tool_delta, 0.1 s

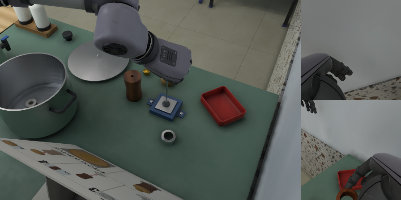R 41 474 485, 0 89 45, 99 7 -12, 20, tips 14 21 124, 22 67 125, 5 45 63, -12 43 56, -28 40 51. L 339 440 750, 0 100 0, -99 0 15, 96, tips 15 12 123, 26 -105 124, 5 -106 125, -16 -106 122, -40 -102 103. Base. Camera 644, -2 78 63, 100 2 0

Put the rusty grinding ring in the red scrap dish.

R499533510495499510485t503517496i499483494m500500500r500500500l500499501 L500500500500500500500 B500500500
